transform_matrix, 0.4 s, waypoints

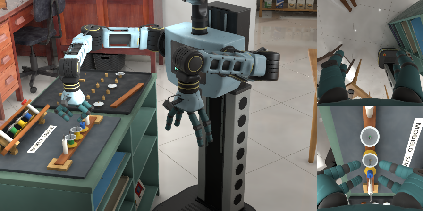R 541 -184 102, 0 0 -100, 58 -81 0, 32, tips 19 -25 109, 19 24 109, -19 24 109, -19 -24 109. L 519 403 276, 0 0 -100, 0 -100 0, 112, tips 19 66 131, 19 -66 131, -19 -66 131, -19 66 131. Base. Camera 1387 1266 947, -59 -68 -43, -74 67 -2
right matrix: 0.811 0.585 0.002 0.541 0.585 -0.811 0.001 -0.184 0.002 0.001 -1.000 0.102; gripper: 0.032; thumb: 0.019 -0.025 0.109; index: 0.019 0.024 0.109; middle: -0.019 0.024 0.109; ring: -0.019 -0.024 0.109
left matrix: 1.000 0.001 -0.003 0.519 0.001 -1.000 0.000 0.403 -0.003 0.000 -1.000 0.276; gripper: 0.112; thumb: 0.019 0.066 0.131; index: 0.019 -0.066 0.131; middle: -0.019 -0.066 0.131; ring: -0.019 0.066 0.131
base: 0.000 0.000 0.000

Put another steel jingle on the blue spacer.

right matrix: 0.811 0.585 0.000 0.541 0.585 -0.811 0.000 -0.184 0.000 0.000 -1.000 0.126; gripper: 0.033; ring: -0.019 -0.025 0.109
left matrix: 1.000 0.001 -0.004 0.519 0.001 -1.000 0.000 0.403 -0.004 0.000 -1.000 0.276
